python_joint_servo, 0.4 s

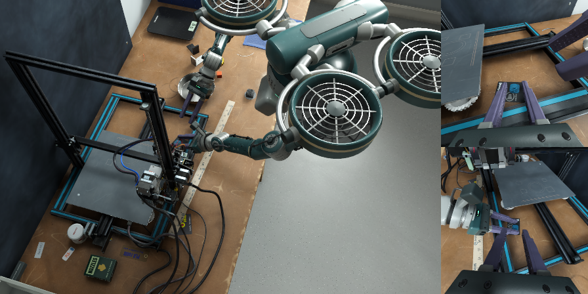R joints 9 59 -28 127 36 -52 -153, 385 -185 104, 66 30 -68, 42 -91 0, 33. L joints 58 -6 -101 46 44 -9 -152, 441 -161 14, 47 -67 -57, -82 -57 0, 32. Torso joints 521. Camera 694 712 1472, -22 -46 -86, -88 47 -2
right.servo_j([0.159, 1.030, -0.494, 2.221, 0.631, -0.915, -2.675])
right.gripper.move(0.033)
left.servo_j([1.007, -0.106, -1.765, 0.801, 0.770, -0.160, -2.650])
left.gripper.move(0.032)
torso.move(0.521)

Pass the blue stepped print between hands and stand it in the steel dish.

left.servo_j([1.008, -0.111, -1.771, 0.794, 0.776, -0.158, -2.651])
left.gripper.move(0.019)
